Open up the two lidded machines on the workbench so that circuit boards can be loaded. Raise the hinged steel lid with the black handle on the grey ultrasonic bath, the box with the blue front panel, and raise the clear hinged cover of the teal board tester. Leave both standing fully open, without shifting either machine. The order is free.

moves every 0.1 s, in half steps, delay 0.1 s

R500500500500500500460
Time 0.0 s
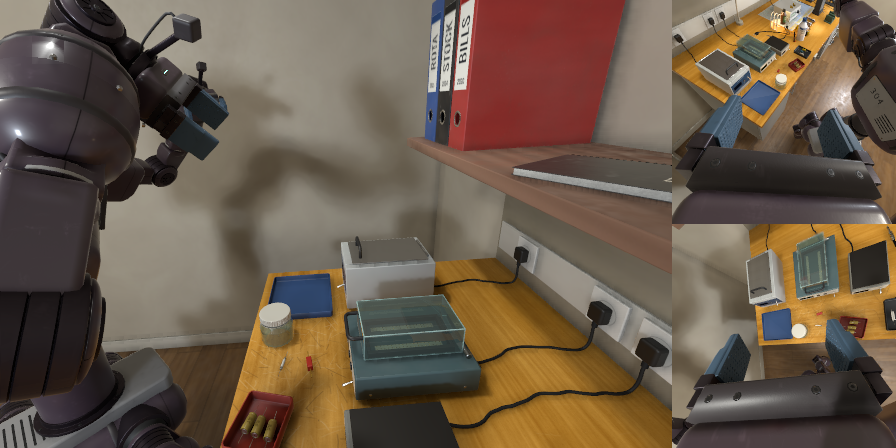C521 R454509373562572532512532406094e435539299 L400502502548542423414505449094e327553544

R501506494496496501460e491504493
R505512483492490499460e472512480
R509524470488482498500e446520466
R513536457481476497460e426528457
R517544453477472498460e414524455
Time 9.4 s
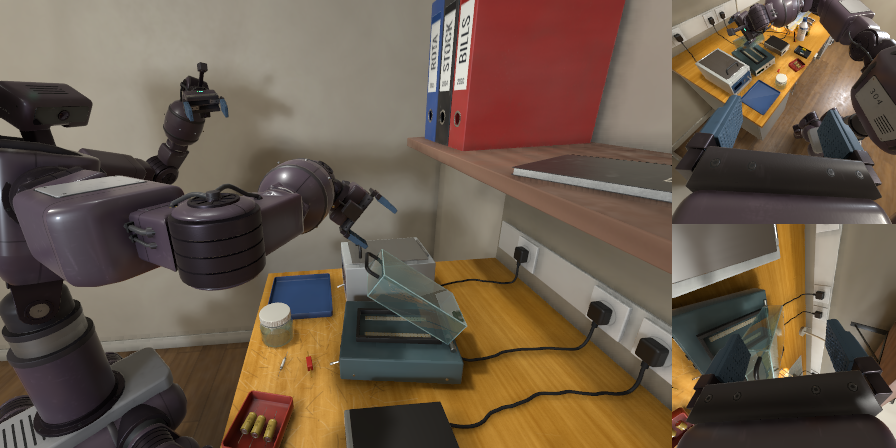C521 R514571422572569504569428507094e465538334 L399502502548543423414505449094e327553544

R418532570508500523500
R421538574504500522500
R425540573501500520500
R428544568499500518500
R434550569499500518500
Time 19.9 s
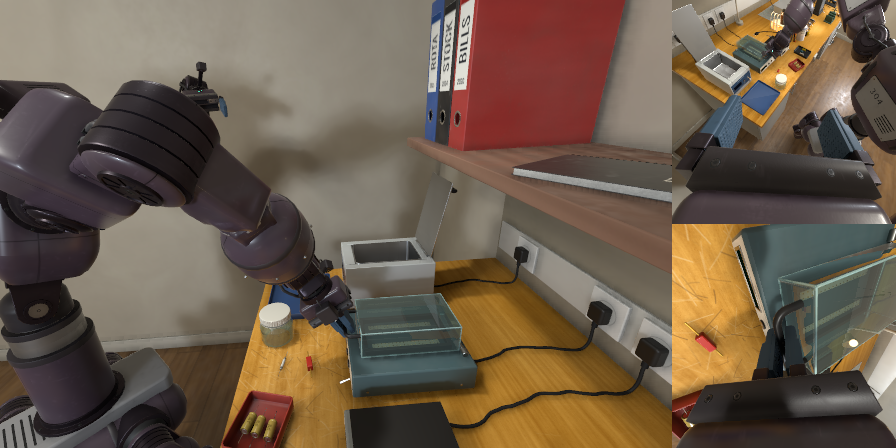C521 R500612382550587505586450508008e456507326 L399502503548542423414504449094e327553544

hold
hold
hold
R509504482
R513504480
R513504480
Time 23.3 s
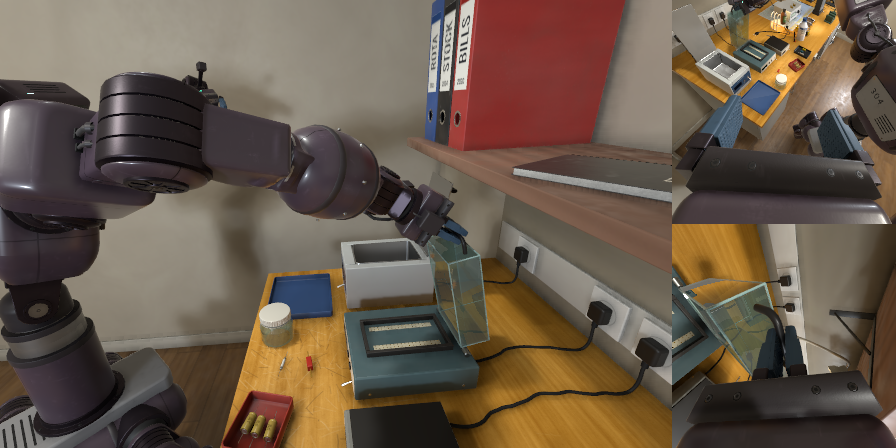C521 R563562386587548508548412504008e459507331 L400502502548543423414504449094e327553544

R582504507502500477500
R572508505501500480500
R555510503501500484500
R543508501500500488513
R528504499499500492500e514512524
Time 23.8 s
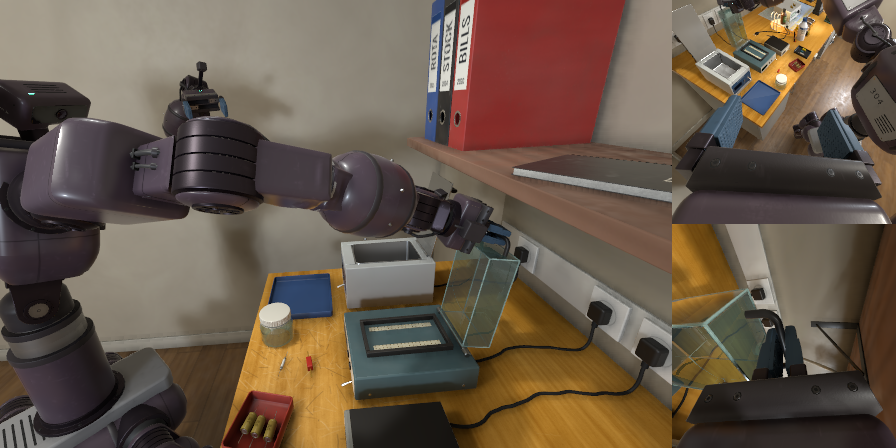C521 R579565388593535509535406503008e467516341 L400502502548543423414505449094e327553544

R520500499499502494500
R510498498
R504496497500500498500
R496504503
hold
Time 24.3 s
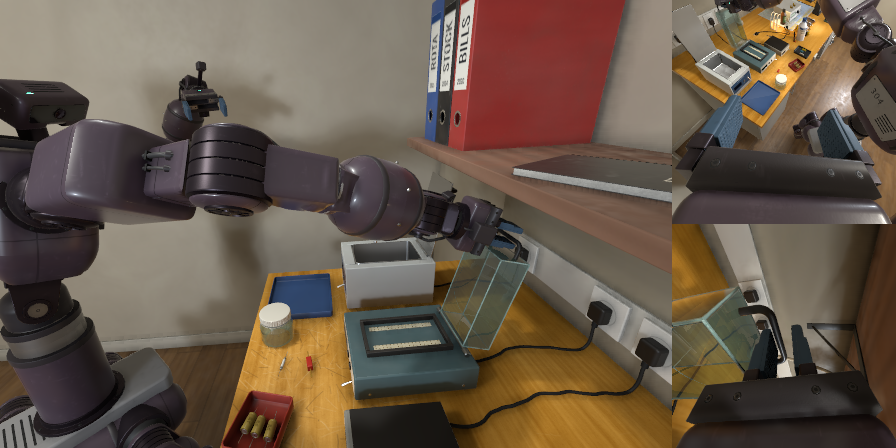C521 R581565388594533508533406503021e468517343 L399502502548543423414505449094e326553543

hold
hold
R500500500
hold
R492498499
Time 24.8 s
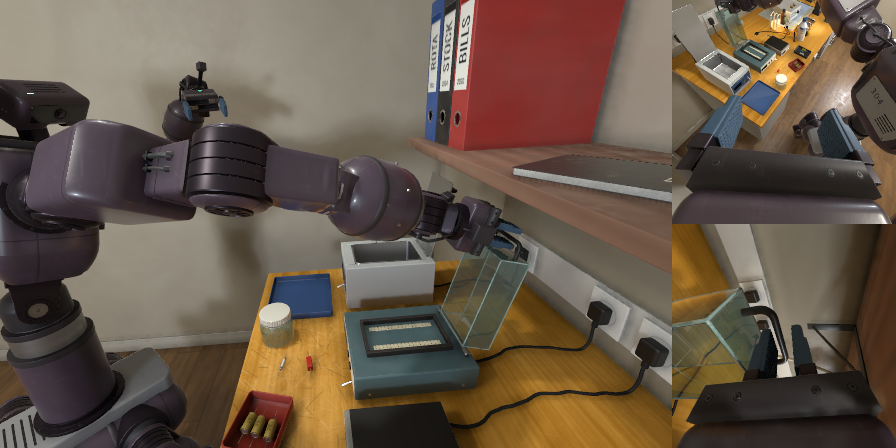C521 R581565388594533508533406503021e468517343 L400502502548543423414504449094e327553543

R475490498
R457482495
R440478493
R426476494500500502500
R414472494499500506500
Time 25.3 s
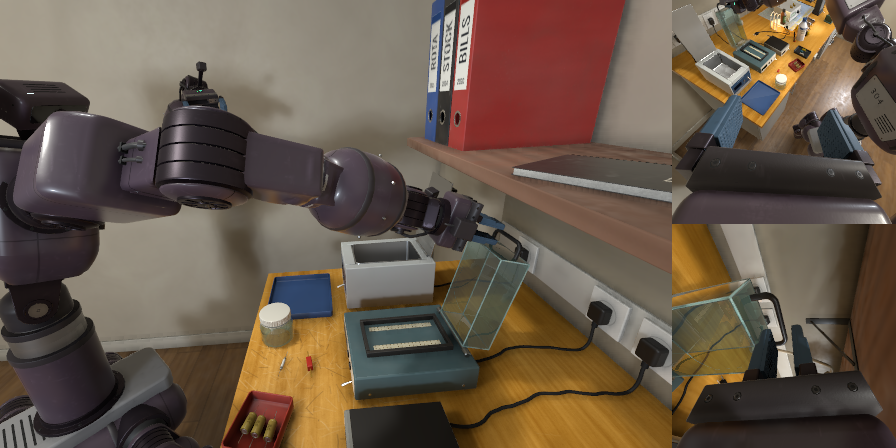C521 R568560387594533508533406503021e462510334 L400502502548543423414504449094e327553543

R408474493498500511540
R410480492499500516540
R418488491498500525540
R426494494499498529540
R439498496498498527540
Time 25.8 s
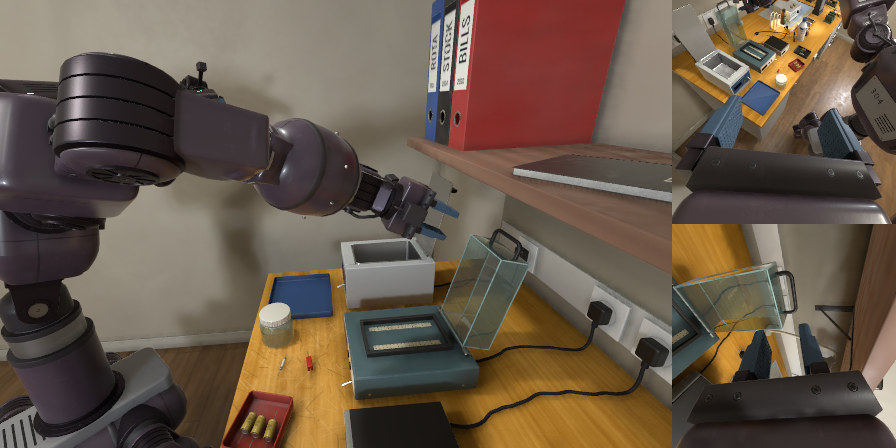C521 R543555385586551508551414504058e450500323 L400502502548542423414504449094e327553543

R453504495498500523540
R471504497499500516529
R488502500
hold
hold
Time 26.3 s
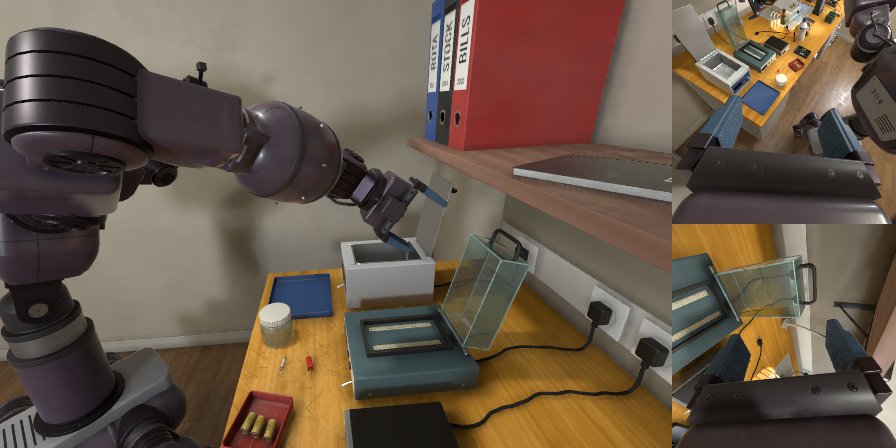C521 R538556384581559507559419505094e447498320 L400502502548542423414504449094e327553543

hold
hold
hold
hold
hold
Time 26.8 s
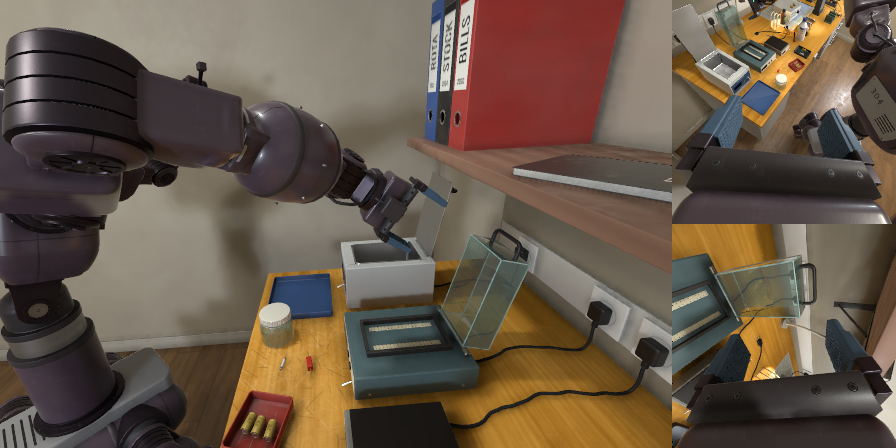C521 R538556384581559507559419505094e447498320 L400502502548543423414504449094e327553544

hold
hold
hold
hold
hold
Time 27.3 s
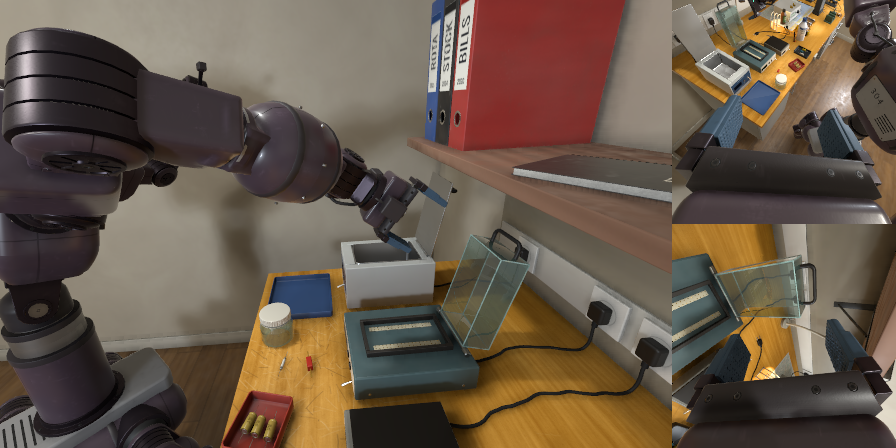C521 R538556384581559507559419505094e447498320 L400502502548543423414504449094e327553544

done
